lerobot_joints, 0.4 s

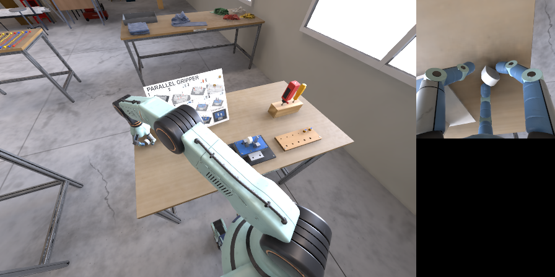R joints -32 60 47 -4 67 -14, 563 363 22, 0 1 -100, 68 73 0, 40, tips 0 -28 146, 24 14 147, -25 14 147. Torso joints 278. Base. Camera 41 186 658, 55 -19 -81, -32 -95 0
{"j1.pos": -31.8, "j2.pos": 60.2, "j3.pos": 46.7, "j4.pos": -3.9, "j5.pos": 66.5, "j6.pos": -14.0, "grip.pos": 28, "thumb_x.pos": 0.0, "thumb_y.pos": -28.4, "thumb_z.pos": 146.4, "index_x.pos": 24.2, "index_y.pos": 13.7, "index_z.pos": 146.8, "middle_x.pos": -24.7, "middle_y.pos": 14.1, "middle_z.pos": 146.9, "t1.pos": 277.8, "forward.pos": 0.0, "left.pos": 0.0, "turn_left.pos": 0.0}

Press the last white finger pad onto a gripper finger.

{"j1.pos": -31.8, "j2.pos": 60.2, "j3.pos": 46.8, "j4.pos": -3.9, "j5.pos": 66.5, "j6.pos": -14.0, "grip.pos": 13, "thumb_x.pos": 0.0, "thumb_y.pos": -17.4, "thumb_z.pos": 146.4, "index_x.pos": 12.2, "index_y.pos": 6.7, "index_z.pos": 147.8, "middle_x.pos": -12.7, "middle_y.pos": 7.1, "middle_z.pos": 147.9, "t1.pos": 277.9, "forward.pos": 0.0, "left.pos": 0.0, "turn_left.pos": 0.0}
